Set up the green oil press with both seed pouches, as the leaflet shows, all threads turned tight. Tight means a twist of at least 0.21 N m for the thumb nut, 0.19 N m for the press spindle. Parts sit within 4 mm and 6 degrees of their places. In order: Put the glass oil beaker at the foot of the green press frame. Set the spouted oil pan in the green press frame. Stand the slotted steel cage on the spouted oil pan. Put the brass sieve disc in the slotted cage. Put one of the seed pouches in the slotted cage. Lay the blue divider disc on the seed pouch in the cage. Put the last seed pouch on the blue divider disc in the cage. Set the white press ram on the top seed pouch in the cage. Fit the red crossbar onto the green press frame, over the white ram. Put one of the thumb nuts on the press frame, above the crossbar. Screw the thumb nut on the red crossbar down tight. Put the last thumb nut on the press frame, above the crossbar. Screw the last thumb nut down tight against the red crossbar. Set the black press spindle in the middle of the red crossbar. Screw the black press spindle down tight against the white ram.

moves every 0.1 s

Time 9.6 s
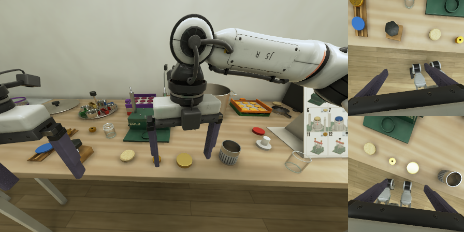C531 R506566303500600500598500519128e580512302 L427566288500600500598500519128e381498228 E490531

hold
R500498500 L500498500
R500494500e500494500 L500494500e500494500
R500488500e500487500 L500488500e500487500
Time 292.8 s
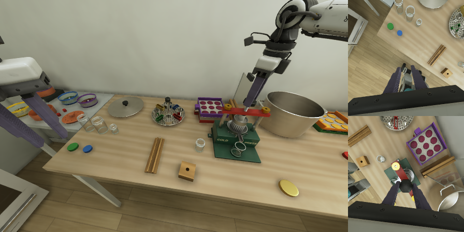C541 R576568347500600500573500568052e606507278 L425559293500600500581500558036e370519249 E500541

hold
hold
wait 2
R500500500500478500500
R500500500500456500500
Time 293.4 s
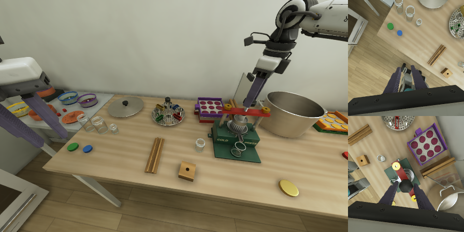C541 R576568347500600500564500577054e607507279 L425559293500600500581500558036e370519249 E500541

R500500500500449500500
R500501500500449500500
R500501500500449500500e500502501
R500500500500449500500
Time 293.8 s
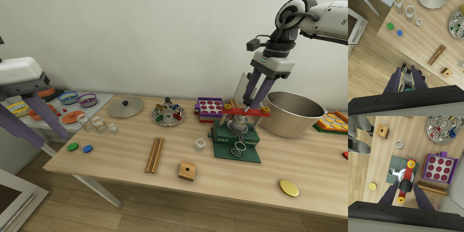C541 R576568347500600500491500600054e607509279 L425559293500600500581500558036e370519249 E500541

R500499500500449500500
R500500500500449500500
R500501500501449500500
R500500500501449500500
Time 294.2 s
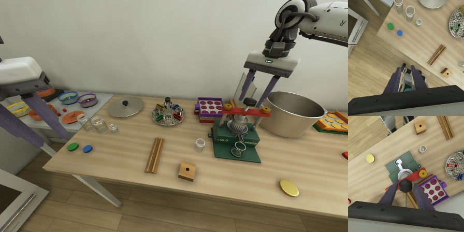C541 R576568347500600500424500565054e608511280 L425559293500600500581500558036e370519249 E500541

R501500500500449500500
R500500500500449500500e500501501
R500500500500449500500
R500500500500449500500
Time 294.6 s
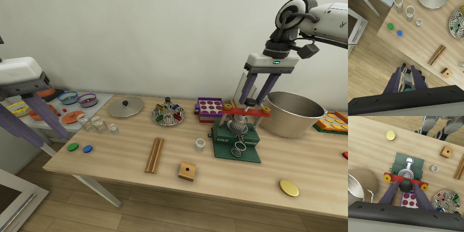C541 R576568347500600500400500492054e608513280 L425559293500600500581500558036e370519249 E500541

R500500500500449500500
R500500500500449500500
R500500500500449500500
R500500500500449500500
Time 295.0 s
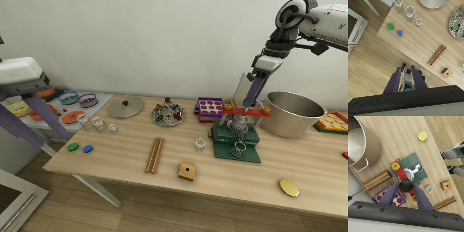C541 R576568347500600500428500431054e609515281 L425559293500600500581500558036e370519249 E500541

R500500500500449500500e500500500
R500500500500449500500
R500500500500449500500
R500500500500449500500
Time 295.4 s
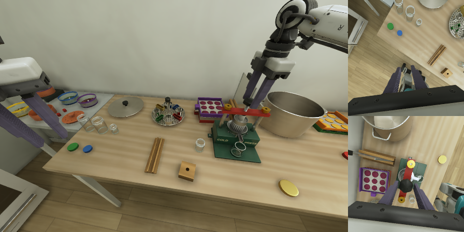C541 R576568347500600500507500400054e609516281 L425559293500600500581500558036e370519249 E500541

R500500500500449500500
R500500500500449500500
R500500500500449500500
R500500500500452500500e499499501
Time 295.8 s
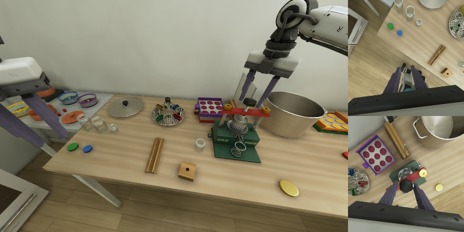C541 R576568347500600500568500427054e609518281 L425559293500600500581500558036e370519249 E500541

R500500500500471499500
R500500500500490499500
hold
R500500500500500500485
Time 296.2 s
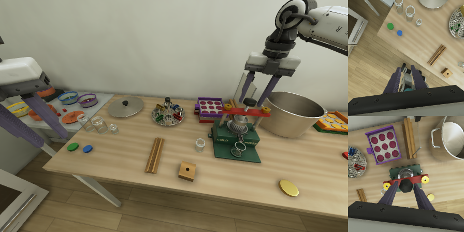C541 R576568347500600500590500456054e609517281 L425559293500600500581500558036e370519249 E500541

hold
hold
hold
hold
hold
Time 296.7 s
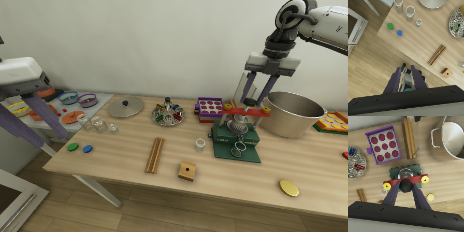C541 R576568347500600500590500456044e609517281 L425559293500600500581500558036e370519249 E500541

R500500501500504500495
R500500501500522500500
R500500501500541500500
R500500501500549500500
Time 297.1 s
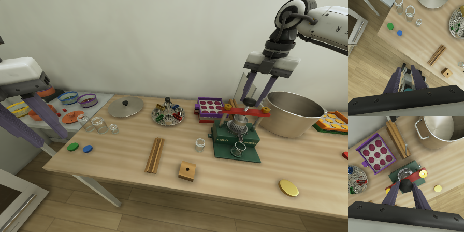C541 R576568347500600500564500423044e609517282 L425559293500600500581500558036e370519249 E500541

R500500501500551500500
R500500500500551500500
R500500500501551500500e500495499
R500500500500551500500
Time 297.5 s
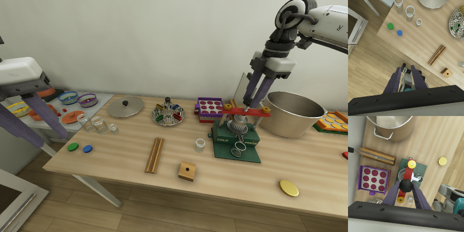C541 R576568347500600500492500400044e609516281 L425559293500600500581500558036e370519249 E500541

R500500501500551500500
R500500500501551500500
R500500500501551500500
R500500500500551500500e499494498
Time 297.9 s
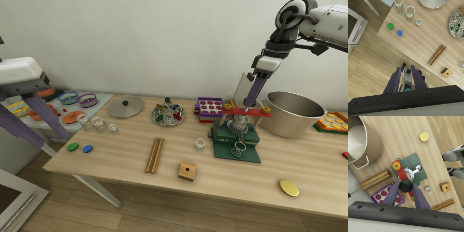C541 R576568347500600500424500435044e609515281 L425559293500600500581500558036e370519249 E500541

R500500500500551500500
R500500500500551500500
R500500500500551500500
R500500500500551500500
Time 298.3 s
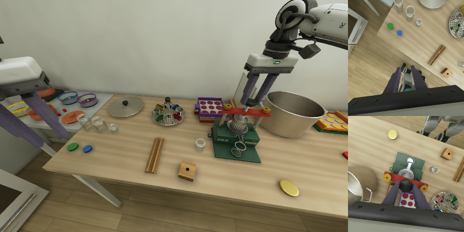C541 R576568347500600500400500507044e608513280 L425559293500600500581500558036e370519249 E500541

R500500500500551500500
R500500500500551500500e498494499
R500500500500551500500
R500500500500551500500
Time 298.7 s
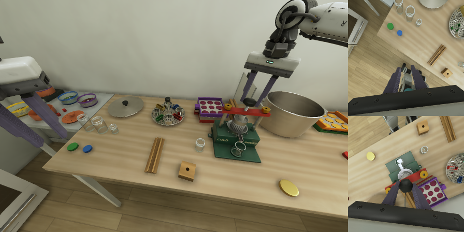C541 R576568347500600500434500575044e608511280 L425559293500600500581500558036e370519249 E500541

R500500500500551500500
R499500500500551500500
R499500500500551500500e498493499
R500500500500551500500
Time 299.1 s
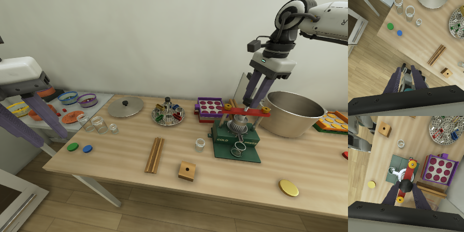C541 R576569347500600500505500600044e607509279 L425559293500600500581500558036e370519249 E500541

R500500500500551500500
R500500500500551500500
R499500501500547500510
R499500501500530500500
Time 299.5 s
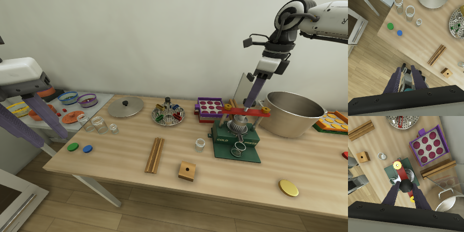C541 R576569347500600500569500572044e607508279 L425559293500600500581500558036e370519249 E500541

R500500501500511500500
R500500501500502500500
hold
R500500499
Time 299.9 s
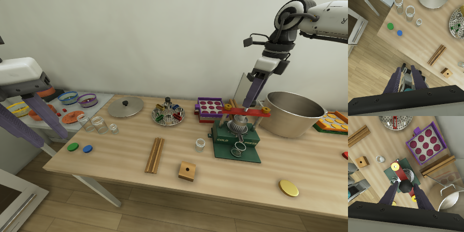C541 R576569347500600500573500569054e606507279 L425559293500600500581500558036e370519249 E500541

hold
hold
hold
R500500500500477500500
R500500500500454500500e501502500
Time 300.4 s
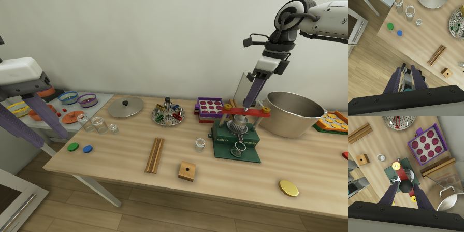C541 R576569347500600500562500578054e607508279 L425559293500600500581500558036e370519249 E500541

R500501500500447500500
R500500500500446500500
R500500500500446500500
R500500500500446500500
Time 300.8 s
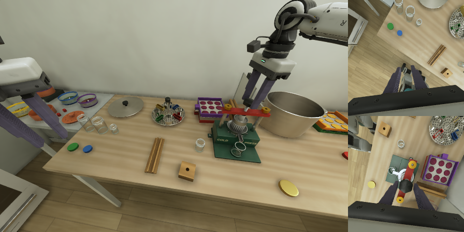C541 R576569347500600500485500599054e607510279 L425559293500600500581500558036e370519249 E500541

R501500500500446500500
R500500500500446500500
R500500500500446500500e500502501
R500500500500446500500
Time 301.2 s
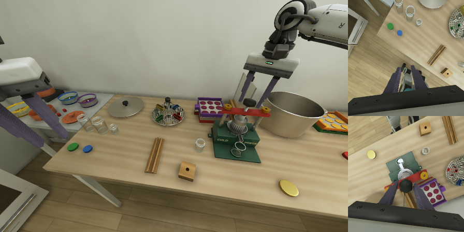C541 R576569347500600500417500556054e608512280 L425559293500600500581500558036e370519249 E500541

R500500500500446500500
R500500500500446500500
R500500501500446500500
R500500500500446500500e500502501
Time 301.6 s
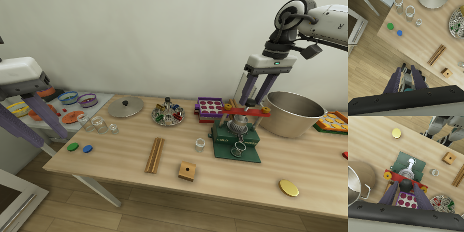C541 R576569347500600500403500477054e608514281 L425559293500600500581500558036e370519249 E500541

R500500500500446500500
R500500500500446500500
R500500500500446500500
R500500500500446500500
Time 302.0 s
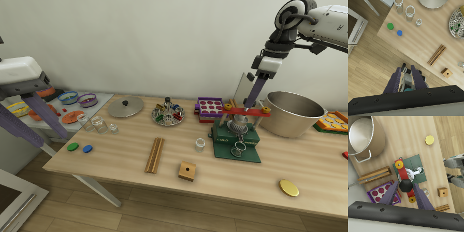C541 R576568347500600500451500413054e609515281 L425559293500600500581500558036e370519249 E500541

R500500500500446500500e500501501
R500500500500446500500
R500500500500446500500
R500501500500446500500
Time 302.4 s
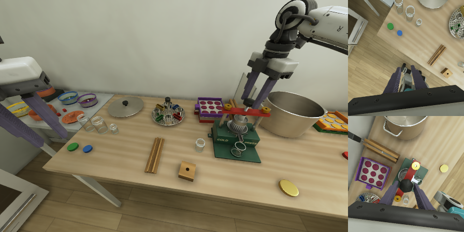C541 R576568347500600500531500405054e609517281 L425559293500600500581500558036e370519249 E500541

R500501500500446500500
R500500500500446500500
R500500500500446499500e499499501
R500500500500450499500
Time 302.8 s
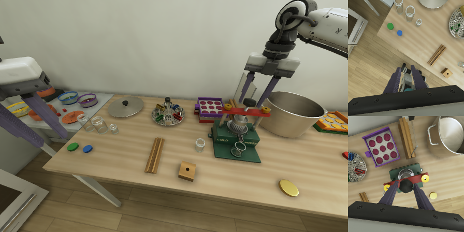C541 R576569347500600500591500458054e609518281 L425559293500600500581500558036e370519249 E500541

R500499500500469500500
R500500500500489500500
R500500500
R500500500500500500485
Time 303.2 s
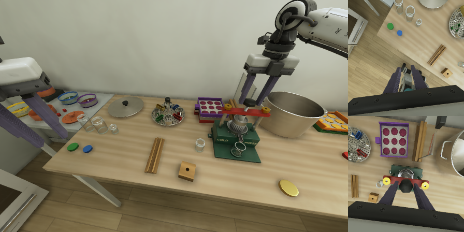C541 R576569347500600501599500485054e609518282 L425559293500600500581500558036e370519249 E500541

hold
hold
hold
hold
hold
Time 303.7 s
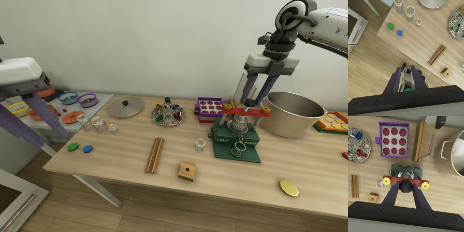C541 R576569347500600500599500485044e609518282 L425559293500600500581500558036e370519249 E500541

R500500500500504500500
R500500500500523500500
R500500500500544500500
R499500500500553500500
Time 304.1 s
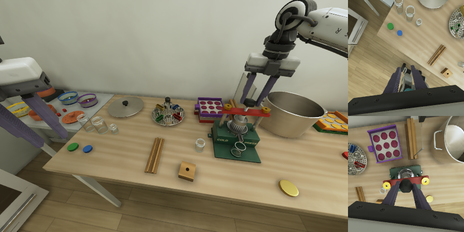C541 R576569347500600500588500452044e609518281 L425559293500600500581500558036e370519249 E500541

R499500500500554500500
R499500500500554500500e499495499
R499500500500554500500
R499500500500555500500
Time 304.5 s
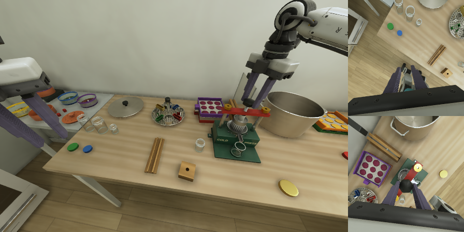C541 R576569347501600500525500403044e609517281 L425559293500600500581500558036e370519249 E500541

R499500500500555501500
R499500500500554501500e499495499
R499500501500554500500
R500500501500555500500
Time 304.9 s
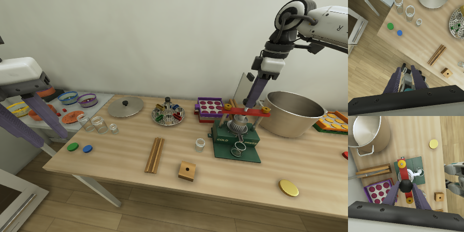C541 R576569347500600500445500417044e608515281 L425559293500600500581500558036e370519249 E500541

R500500501500555500500
R500500500501554500500
R500500500501554500500
R500500500500555500500e499494498
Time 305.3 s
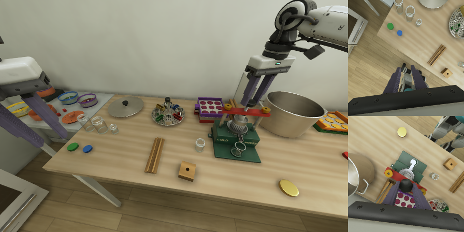C541 R576569347500600500403500474044e609514280 L425559293500600500581500558036e370519249 E500541

R500500500500555500500
R500500500500554500500
R500500500500554500500
R500500500500554500500
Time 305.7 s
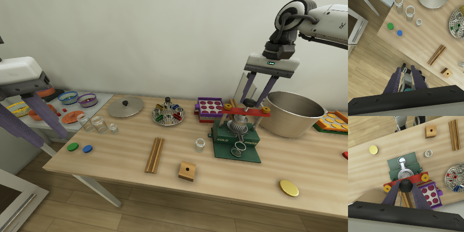C541 R576569347500600500422500562044e608512280 L425559293500600500581500558036e370519249 E500541

R500500500500554500500e498493499
R500500500500555500500
R500500500500553500500
R500500500500545500500
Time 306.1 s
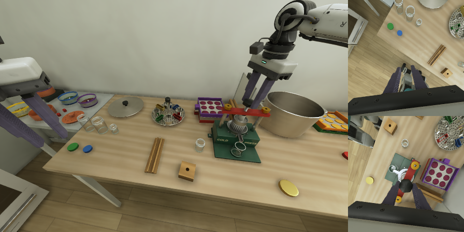C541 R576569347500600500492500600044e608510279 L425559293500600500581500558036e370519249 E500541

R500500500500536500500
R500500500500528500500
R500500500500523500500
R500500500500518500500
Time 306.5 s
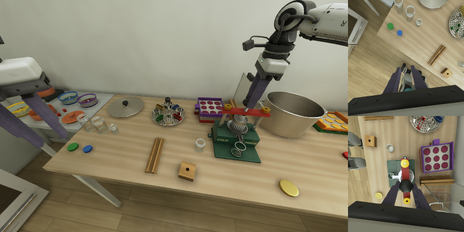C541 R576569347500600500532500595044e607509279 L425559293500600500581500558036e370519249 E500541

R500500500500514500500
R500500500500508500500
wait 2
R500500500500502500512
hold
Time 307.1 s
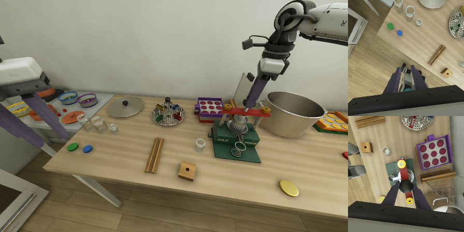C541 R576569347500600500547500588044e607509279 L425559293500600500581500558036e370519249 E500541

hold
hold
hold
hold
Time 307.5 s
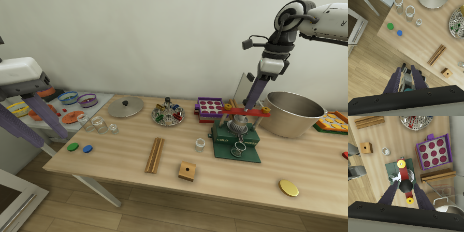C541 R576569347500600500548500588056e607509279 L425559293500600500581500558036e370519249 E500541

R500494500
R500483500
R500478496500498500500
R499482487500494500500e503490491
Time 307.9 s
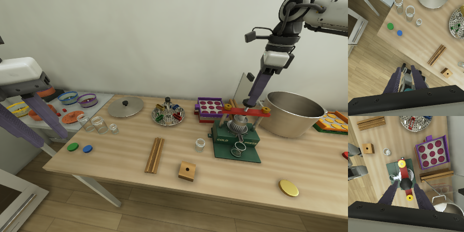C541 R576564347500600500548500588056e606507278 L425559293500600500581500558036e370519249 E500541

R499489477500490500500
R500496467500486500500
R500502461500483500500
R500506459499482500500
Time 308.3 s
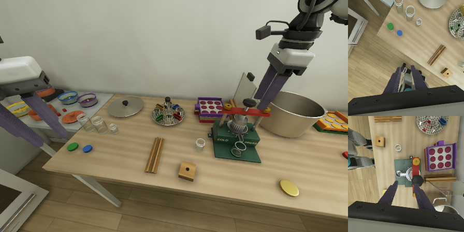C541 R576561333500600501528499596056e615505269 L425559293500600500581500558036e370519249 E500541

R499508460499482500500
R499508460499482501500
R499509459499482501500
R499509458499482500500
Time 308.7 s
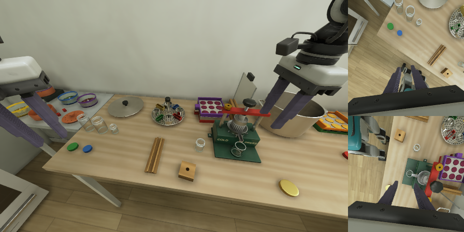C541 R576564315500600501501499600056e625511259 L425559293500600500581500558036e370519249 E500541

R499508461499483500500e515509478
R499508464499484500500
R499507469499486500500
R500505475499489500500
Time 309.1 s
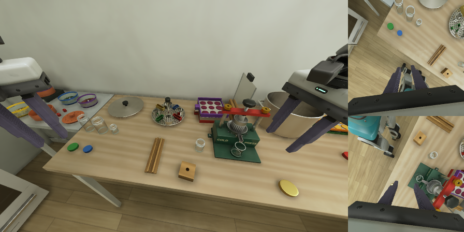C541 R575568299500600501477499597056e631516250 L425559293500600500581500558036e370519249 E500541

R500503483499493500500
hold
R499501499
hold
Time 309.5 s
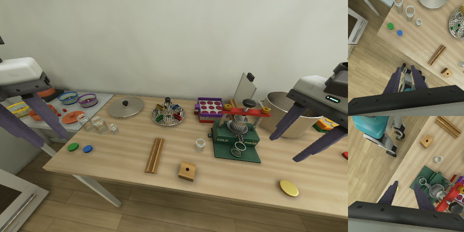C541 R575569295500600500470500596056e632518248 L425559293500600500581500558036e370519249 E500541

R500500500
hold
hold
hold
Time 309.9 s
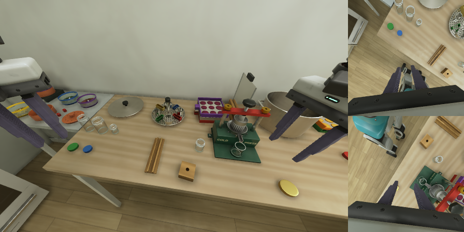C541 R575569295500600500471500596056e632517248 L425559293500600500581500558036e370519249 E500541

hold
hold
hold
hold
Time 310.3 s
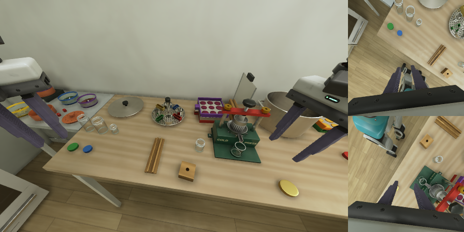C541 R575569295500600500471500596056e632517248 L425559293500600500581500558036e370519249 E500541

done
